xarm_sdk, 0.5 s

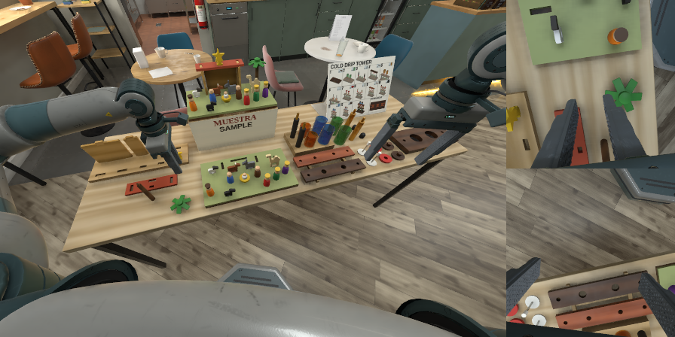R 479 -352 280, 0 0 -100, 0 100 0, 128. L 468 316 163, 1 -1 -100, -93 -36 -1, 33. Base. Camera 129 8 639, 60 7 -80, 11 -99 0
right.set_servo_cartesian([479.2, -351.9, 280.2, 179.9, -0.1, 180.0])
right.set_gripper_position(850)
left.set_servo_cartesian([467.7, 315.9, 163.1, -179.6, -0.6, -68.7])
left.set_gripper_position(221)
base.move(0.0, 0.0, 0.0)

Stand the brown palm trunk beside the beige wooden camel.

right.set_servo_cartesian([479.2, -351.6, 280.4, 180.0, 0.0, 180.0])
left.set_servo_cartesian([412.8, 440.9, 158.8, -179.6, 0.0, -68.2])
